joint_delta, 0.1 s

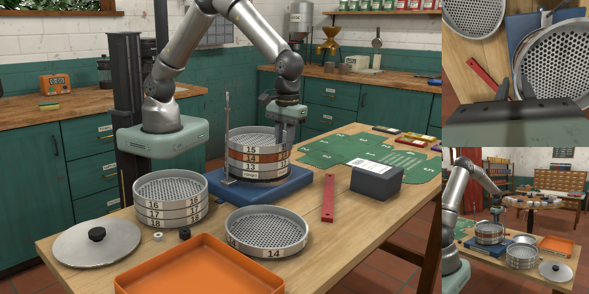R joints -4 33 -16 95 11 55 88, 576 -79 166, -1 0 -100, -97 25 1, 26. Torso joints 519. Base. Camera 961 -1010 512, -51 79 -34, 84 54 0

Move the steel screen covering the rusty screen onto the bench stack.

R501502501501501495499500 B500500500
